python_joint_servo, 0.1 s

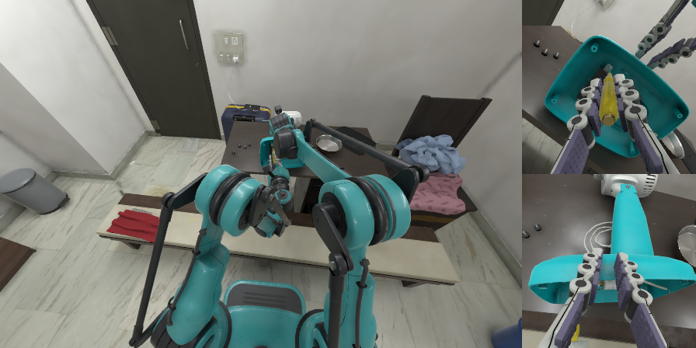R joints -17 30 112 -20 48 -154, 769 -22 213, 72 -4 -70, -4 -100 2, 17. L joints -30 37 158 -81 40 135, 663 3 161, 98 17 -10, 18 -60 78, 14. Torso joints 14. Camera 49 7 766, 64 6 -77, 9 -100 0
right.servo_j([-0.294, 0.524, 1.961, -0.346, 0.830, -2.684])
right.gripper.move(0.017)
left.servo_j([-0.519, 0.652, 2.752, -1.409, 0.694, 2.349])
left.gripper.move(0.014)
torso.move(0.014)

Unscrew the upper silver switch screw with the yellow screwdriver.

right.servo_j([-0.292, 0.528, 1.962, -0.338, 0.836, -2.686])
left.servo_j([-0.514, 0.660, 2.756, -1.401, 0.689, 2.839])
left.gripper.move(0.000)
